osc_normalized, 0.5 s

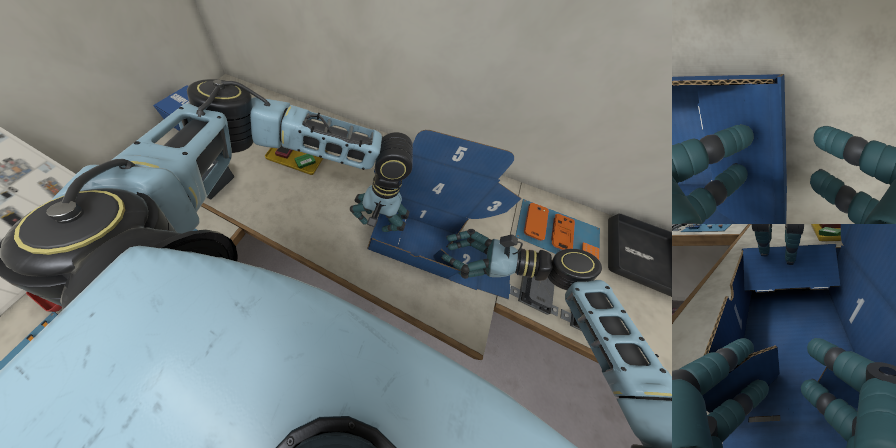R 425 -133 54, -8 88 -47, 100 7 -2, 40, tips 19 -31 131, 19 26 130, -19 22 129, -19 -21 129. L 401 69 66, -9 -5 -99, -8 100 -4, 38, tips 19 27 111, 19 -28 112, -19 -36 118, -19 27 112. Base. Head 29 63. Camera 108 31 600, 40 22 -89, 48 -88 0

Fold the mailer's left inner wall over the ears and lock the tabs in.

[0.002, -0.004, -0.002, 0.000, 0.000, 0.000, 0.16, 0.001, -0.013, -0.002, 0.000, 0.007, 0.002, 0.000, 0.012, -0.001, 0.000, -0.016, 0.001, -0.001, -0.004, 0.001, 0.000, 0.000, 0.000, 0.32, 0.000, 0.000, 0.000, 0.000, 0.000, 0.000, 0.000, 0.051, -0.028, 0.000, 0.000, 0.000, 0.000, 0.000, 0.000, 0.000, 0.000]
